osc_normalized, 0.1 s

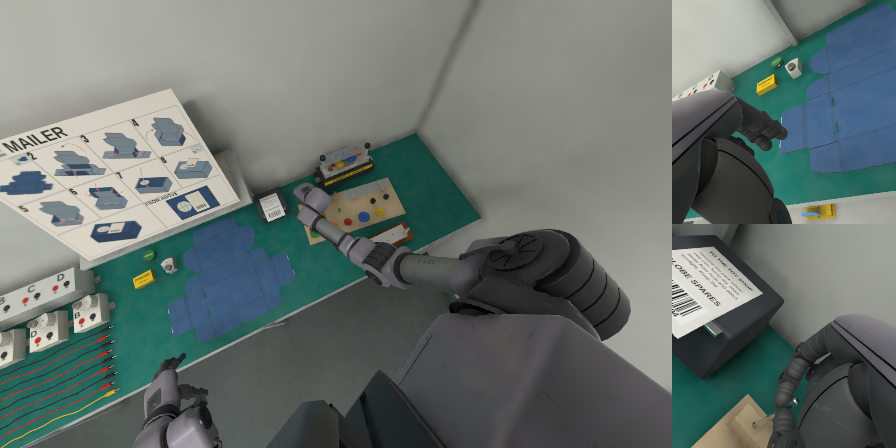R 593 -270 860, 7 -1 -100, 98 -19 7, 0, tips 15 36 108, 21 51 109, 5 43 69, -11 40 61, -27 38 55. L 381 347 1005, 0 0 -100, -100 0 0, 96, tips 15 12 123, 26 -105 124, 5 -106 125, -16 -106 122, -40 -102 103. Base. Camera 197 -41 1727, 24 -27 -93, -74 -67 0

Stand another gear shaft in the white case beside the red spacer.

[-0.073, -0.015, 0.095, -0.001, 0.000, -0.014, 1.00, 0.000, 0.000, 0.000, 0.000, 0.000, 0.000, 0.000, 0.000, -0.007, 0.000, 0.006, -0.006, 0.000, 0.000, -0.010, 0.000, 0.000, 0.000, 0.000, 0.000, 0.000, -1.00, 0.000, 0.000, 0.000, 0.000, 0.000, 0.000, 0.000, 0.000, 0.000, 0.000, 0.000, 0.000, 0.000, 0.000, 0.000, 0.000, 0.000, 0.000]
